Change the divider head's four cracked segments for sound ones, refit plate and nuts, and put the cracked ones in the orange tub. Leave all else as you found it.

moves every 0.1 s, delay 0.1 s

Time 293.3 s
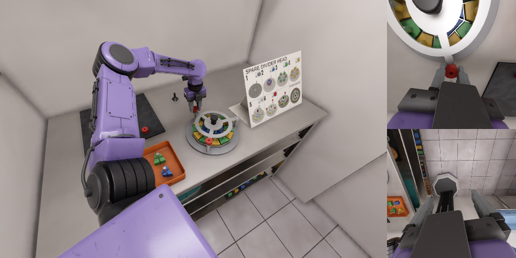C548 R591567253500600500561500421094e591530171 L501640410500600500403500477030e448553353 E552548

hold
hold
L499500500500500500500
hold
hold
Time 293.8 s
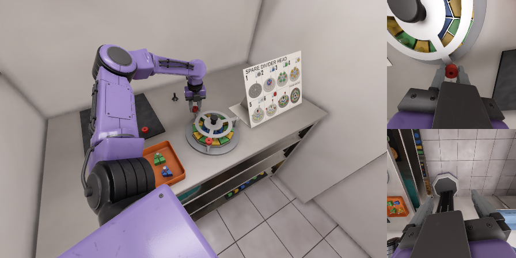C548 R591567253500600500561500421094e591530171 L501640410500600500401500485030e448553354 E552548

L499500500500499500510
L499500500500499500509
hold
hold
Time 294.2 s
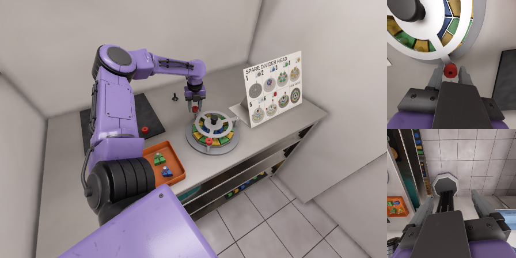C548 R591567253500600500561500421094e592530171 L501640410500600500401500485039e448553353 E552548

L501500499500496500500
L501500499500476500500e503496499
L501500500500453500500
L500500500500435500500
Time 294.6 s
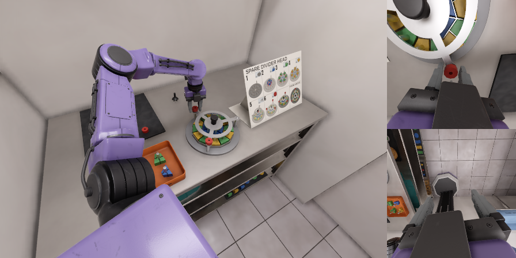C548 R591567253500600500561500421094e591530171 L501640410500600500407500463039e449552353 E552548

L500500500500428500500
L500499500500426500500e519481495
L500499500500426500500
L500499500500426500500
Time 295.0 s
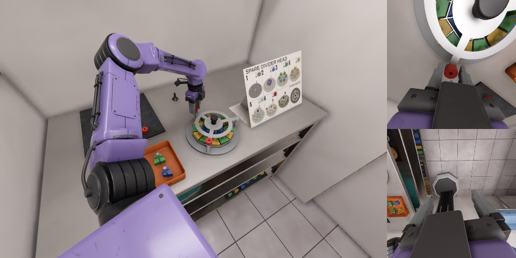C548 R591566253500600500561500421094e591530171 L501640410500600500456500410039e454547352 E552548

L499500500500426500500
L499500500500426500500
L500500500500426500500e526488494
L500499500500427500500
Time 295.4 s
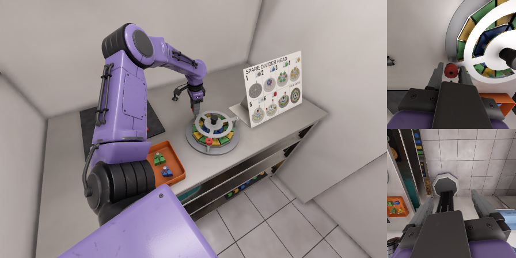C548 R591567253500600500561500421094e591530171 L501640410500600500549500413039e464540349 E552548

L500499500499427500500
L500499500500426500500
L500500500500426500500
L500500500500426500500
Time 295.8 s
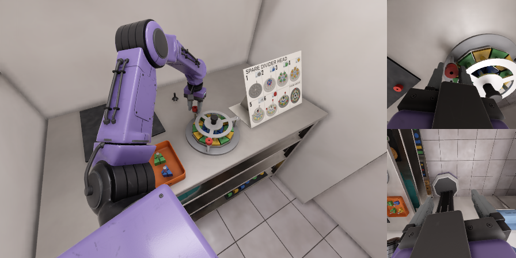C548 R591566253500600500561500421094e591530171 L501640410500600500598500480039e474537347 E552548

L500500500500427500500
L500499500500427500500
L500500500500426500500
L500500500500426500500
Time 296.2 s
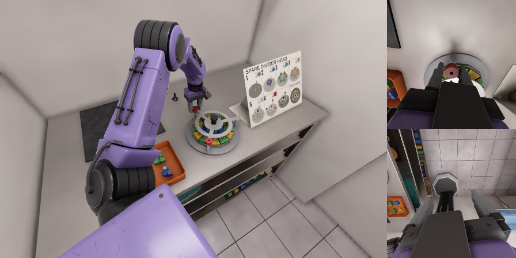C548 R591566253500600500561500421094e591530171 L501639410500600500579500561039e484537344 E552548

L500500500500426500500
L500500500500427500500
L500500500500426500500
L500500500500426500500
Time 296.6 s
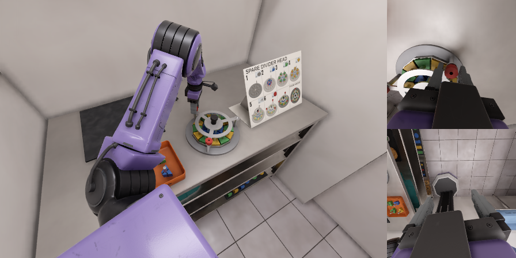C548 R591566253500600500561500421094e591530171 L501640410500600500505500600039e492538341 E552548

L500499500500430500500
L500500500501450500500
L500500500501473500461
hold
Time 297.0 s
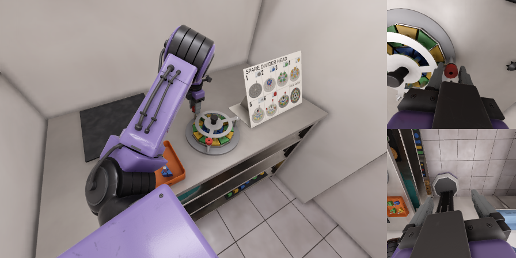C548 R591566253500600500561500421094e591530171 L501640410500600500444500583039e497540340 E552548

hold
hold
L499500500500505500500
L499500500500525500500
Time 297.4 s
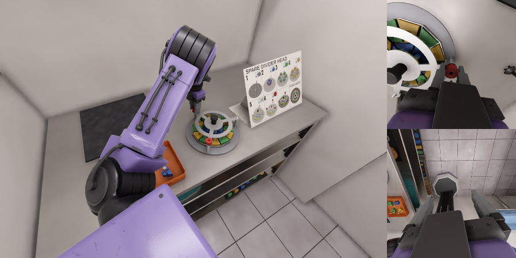C548 R591566253500600500561500421094e591530171 L501640410500600500443500582031e497540340 E552548

L499500500500547500500
L499500500500565500500
L500500500500571500500
L500500500500574500500
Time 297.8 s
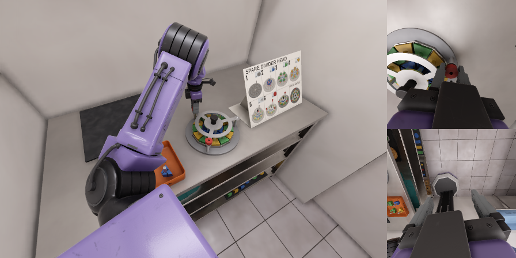C548 R591567253500600500561500421094e591530171 L501640410500600500492500600031e493538341 E552548

L500500500500574500500
L500500500500574500500e472496508
L499500500500574500500
L499500500500574500500
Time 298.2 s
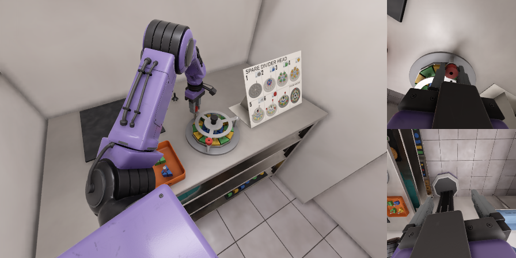C548 R591567253500600500561500421094e591530171 L501640410500600500577500563031e483537344 E552548

L499500500500574500500
L499500500500574500500
L499500500500574500500
L499500500500574500500
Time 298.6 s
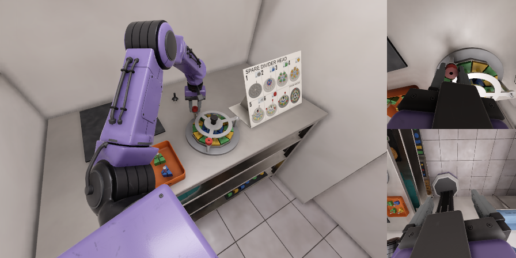C548 R591567253500600500561500421094e591530171 L501640410500600500598500482031e474537347 E552548

L499500499500574500500
L499500499500574500500e469510508
L499500499500574500500
L499500499500573500500
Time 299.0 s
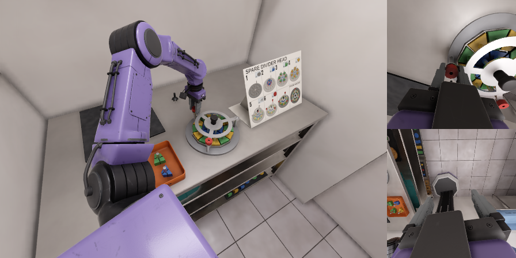C548 R591567253500600500561500421094e591530171 L501640410500600500551500414031e464540349 E552548

L499500499500573500500
L499500499500574500500
L499500500500574500500e474519506
L499500500500574500500
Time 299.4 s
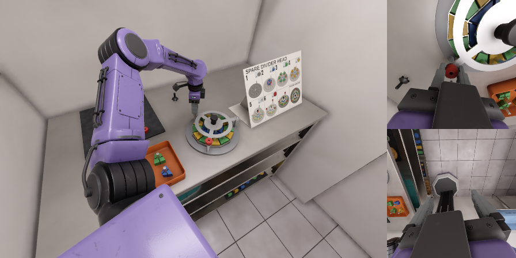C548 R591567253500600500561500421094e591530171 L501640410500600500468500405031e456545351 E552548

L499500500500574500500
L499500500500574500500
L499500500500570500500
L499500500500550500500
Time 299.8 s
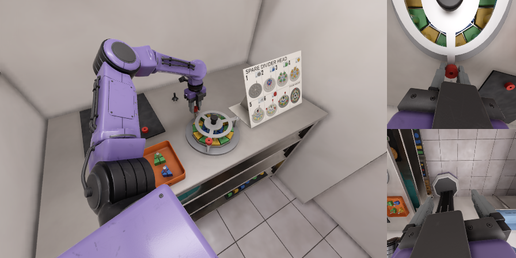C548 R591567253500600500561500421094e591530171 L501640410500600500407500462031e449552353 E552548

hold
L499500500500509500500
hold
hold
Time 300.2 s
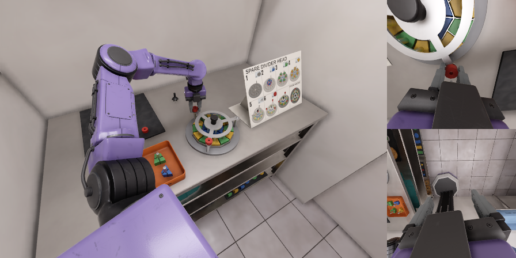C548 R591567253500600500561500421094e591530171 L501640411500600500401500485031e448553354 E552548

hold
L499500500500499500510
L499500500500499500508
hold
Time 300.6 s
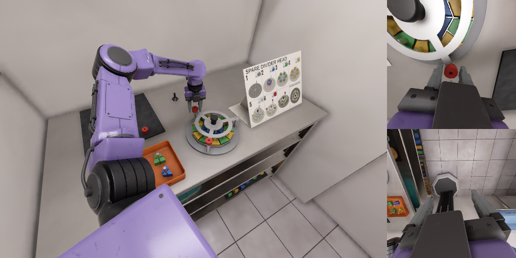C548 R591567253500600500561500421094e591530171 L501640411500600501401500485041e448553353 E552548

hold
L501500499499487500500e501500500
L501500499499464500500
L500500499500443500500
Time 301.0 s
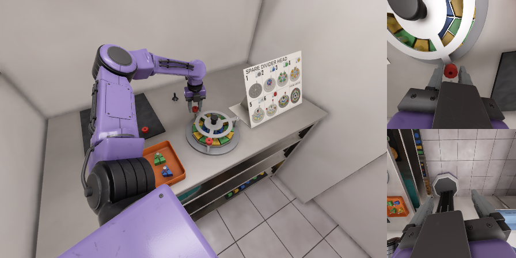C548 R591567253500600500561500421094e591530171 L501640410500600500404500471039e448553353 E552548

L500500500500431500500
L500499500500427500500
L500499500500426500500e520482495
L500499500500426500500
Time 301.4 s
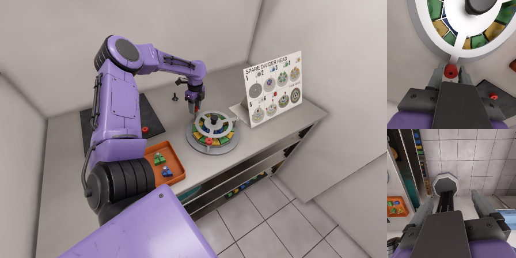C548 R591567253500600500561500421094e591530171 L501640410500600500456500410039e455546352 E552548

L500500500500426500500
L500500500500426500500
L500499500500426500500
L500499500500426500500
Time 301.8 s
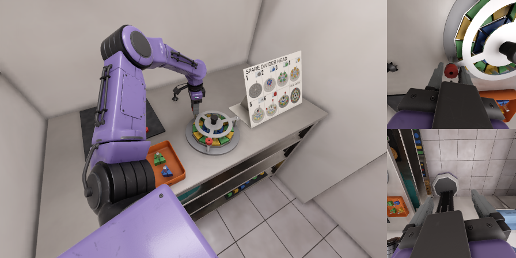C548 R591566253500600500561500421094e591530171 L501640410500600500529500404039e461542350 E552548

L500499500500427500500e526490493
L500500500500427500500
L500500500500427500500
L500500500500426500500
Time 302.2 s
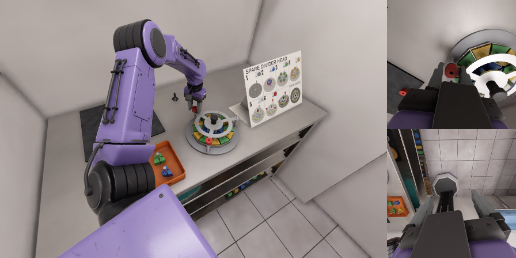C548 R591566253500600500561500421094e591530171 L501640410500600500595500469039e473537347 E552548

L500499500500426500500
L500499500500426500500
L500499500500426500500
L500500500500426500500
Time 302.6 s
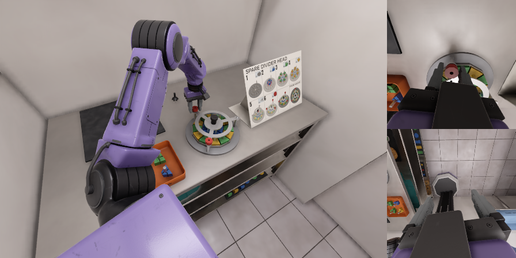C548 R591566253500600500561500421094e591530171 L501640410500600500585500553039e482536344 E552548

L500500500500426499500
L500500500500427500500
L500500500500427500500
L500500500500427500500
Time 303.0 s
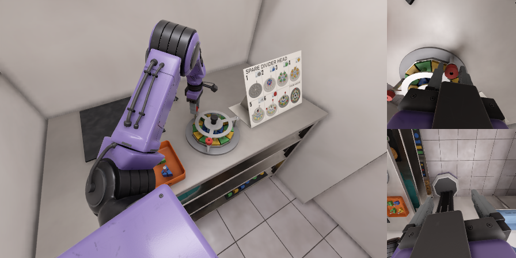C548 R591566253500600500561500421094e591530171 L501640410500600500516500599039e491538342 E552548

L500500500500426500500
L500500500500439500500
L500500500500462500500
L500500500500483500461
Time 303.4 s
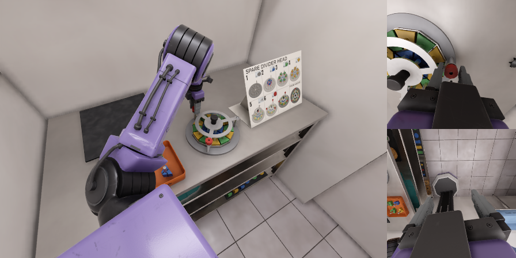C548 R591566253500600500561500421094e591530171 L501640410500600500446500584039e497540340 E552548

hold
hold
hold
L499500500500513500500
L499500500500536500500
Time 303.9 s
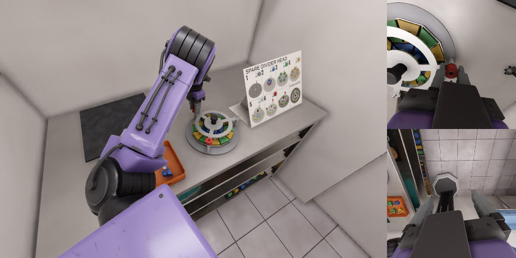C548 R591566253500600500561500421094e591530171 L501640410500600500443500582031e497540340 E552548

L499500500500558500500
L499500500501570500500
L500500500500573500500
L500500500500574500500
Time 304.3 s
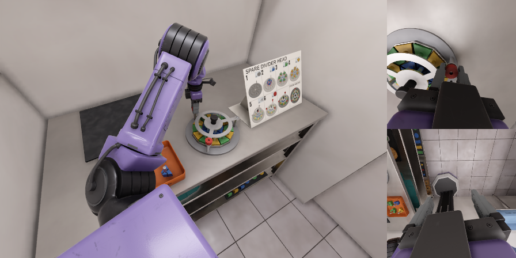C548 R591566253500600500561500421094e591530171 L501640410500600500503500600031e491538342 E552548

L500500500500574500500
L500500500500574499500e471496508
L500500500500574499500
L499500500500574499500
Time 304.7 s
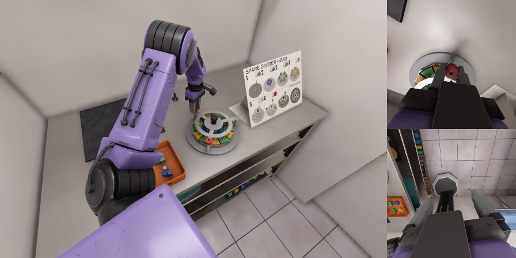C548 R591566253500600500561500421094e591530171 L501640411499600500577500563031e482537344 E552548

L499500500500574500500
L499500499500574500500
L499500499500574500500
L499500499499574500500e468508509
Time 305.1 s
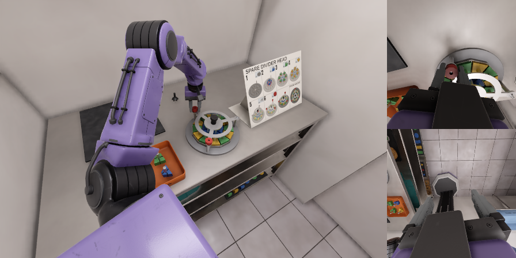C548 R591567253500600500561500421094e591530171 L501640410500600500598500482031e473537347 E552548

L499500499499574500500
L499500499499573500500
L499500499500573500500
L499500499500574500500
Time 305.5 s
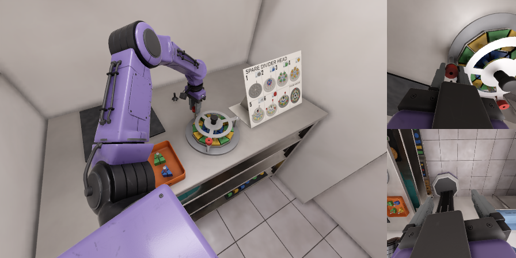C548 R591567253500600500561500421094e591530171 L501640410500600500551500414031e463541350 E552548

L499500499500574500500
L499500499500574500500e473519507
L499500499500574500500
L499500499500574500500
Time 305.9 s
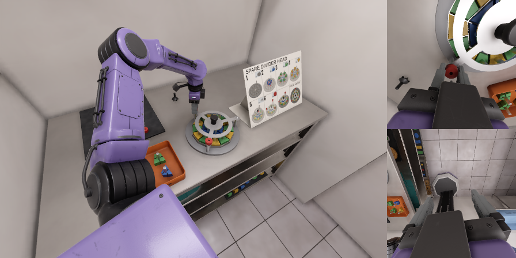C548 R591567253500600500561500421094e591530171 L501640410500600500478500402031e457544351 E552548

L499500500500574500500
L499500500500574500500
L499500500500561500500e485518504
L499500500500538500500
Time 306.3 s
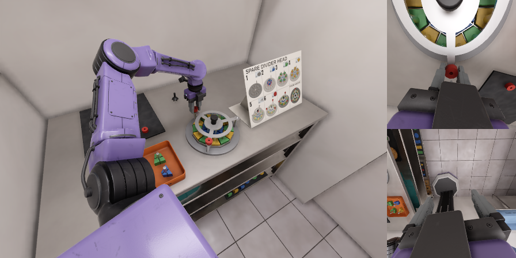C548 R591566253500600500561500421094e591530171 L501640410500600500407500463031e448552353 E552548

hold
hold
hold
hold
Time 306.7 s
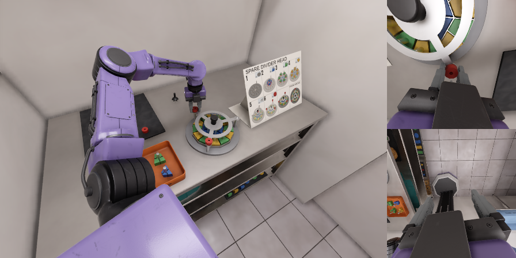C548 R591567253500600500561500421094e591530171 L501640410500600500401500485031e447554354 E552548

L499500500500500500510
L499500500500499500508
hold
hold
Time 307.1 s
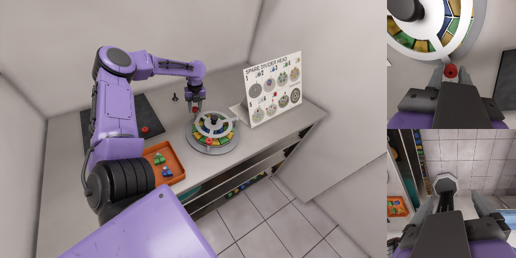C548 R591567253500600500561500421094e592530171 L501640411500600500401500485039e447554354 E552548

L501500499500487500500
L501500499499465500500
L500500500499443500500
L500499500500431500500e517483497
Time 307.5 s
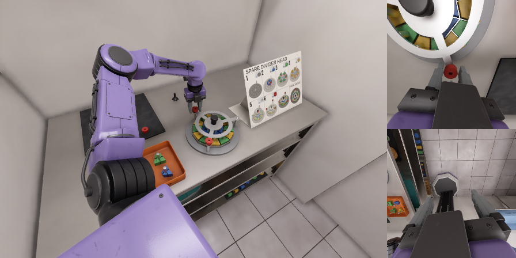C548 R591567253500600500561500421094e591530171 L501641410500600500407500464039e448553353 E552548

L500499500500427500500
L500499499500426500500
L500499500500426500500
L500500500500426500500
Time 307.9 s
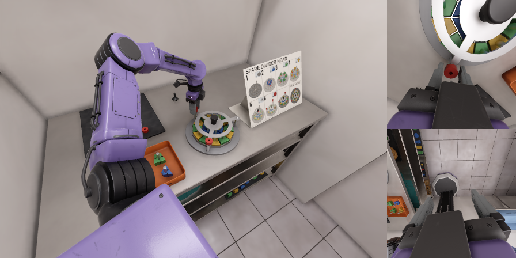C548 R591566253500600500561500421094e591530171 L501640410500600500476500403039e456545351 E552548

L500500500500426500500e526485494
L500500500499426500500
L500500500499426500500
L499499500499426500500
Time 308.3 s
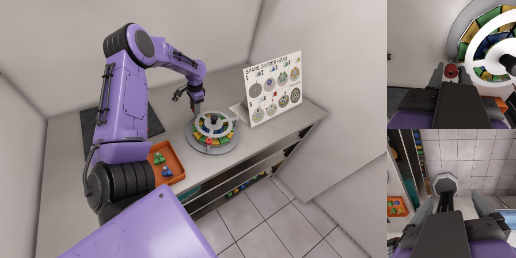C548 R591566253500600500561500421094e591530171 L501640410500600500558500419039e465540349 E552548

L500499500500427500500
L500499500500427500500
L500500500500426500500e527495493
L500500500500426500500
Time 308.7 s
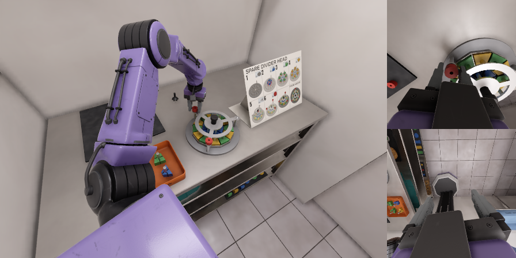C548 R591566253500600500561500421094e591530171 L501640410500600500600500491039e475537346 E552548

L500500500500426500500
L500500500500427500500
L500500500500426500500
L500499500500426500500
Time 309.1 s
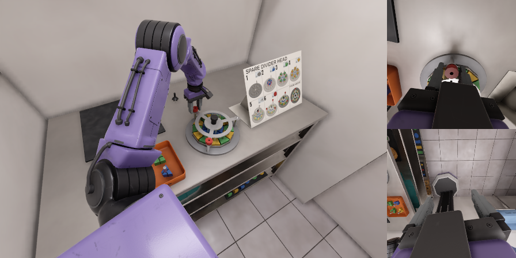C548 R591566253500600500561500421094e591530171 L501640410500600500579500561039e482537344 E552548

L500499500500426500500
L500500500500427500500
L500500500500427500500
L500500500500426500500
